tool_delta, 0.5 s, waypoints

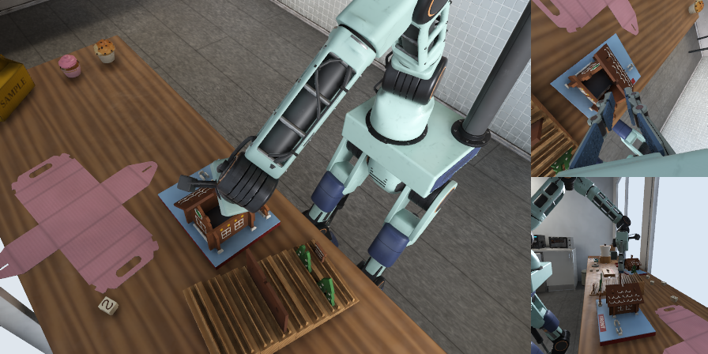R -87 667 497, -23 80 56, -23 -60 77, 22. Base. Camera 1690, 0 78 62, 100 0 0

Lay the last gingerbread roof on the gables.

R496471481541456557500 B500500500
